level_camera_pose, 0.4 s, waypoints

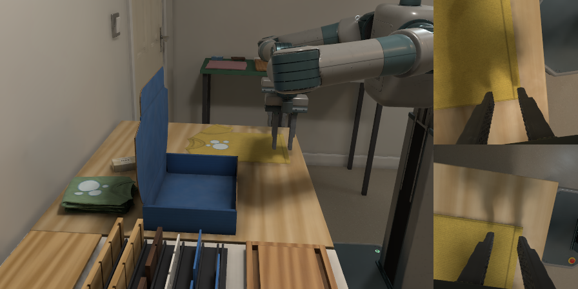R 235 502 1480, 0 100 0, 100 0 -5, 39. L 225 502 1253, 0 100 0, 100 0 -5, 39. Base. Camera 557, 1 37 93, 100 -3 0
R559625620500600500600500495039 L556625563500600500600500495039 B500500500

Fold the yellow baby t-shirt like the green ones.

R559636620500600500600500495039 L556635563500600500600500495039
